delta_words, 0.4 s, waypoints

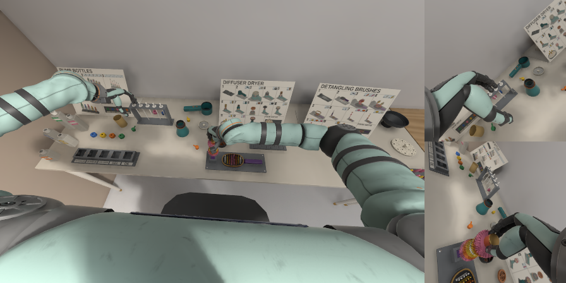R 6 549 337, 0 100 -1, -52 1 85, 17, tips 9 24 104, 21 53 105, 5 54 105. L -345 436 432, 19 98 -3, -17 1 -98, 61, tips 13 -3 105, 18 -76 105, 3 -76 105. Base. Camera 773, 0 85 52, 100 0 0

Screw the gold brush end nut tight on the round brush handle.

R left 1 up 1 away 2 tipaway 1 cw 51 close 15t510530487i497486494m499484493 L left 1 down 1t500500500i500500500m500500500 B500500500
